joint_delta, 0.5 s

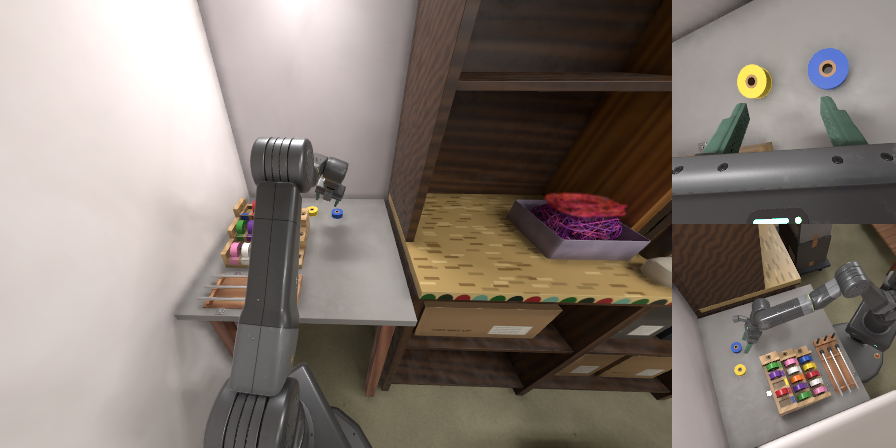R joints 40 51 52 19 48 -1, 623 -492 110, 52 -13 -84, -66 -69 -30, 72. Torso joints 469. Base. Camera -96 -51 619, 66 -45 -60, -56 -83 0

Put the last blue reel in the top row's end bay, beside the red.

R542531510620401167500 B500500500
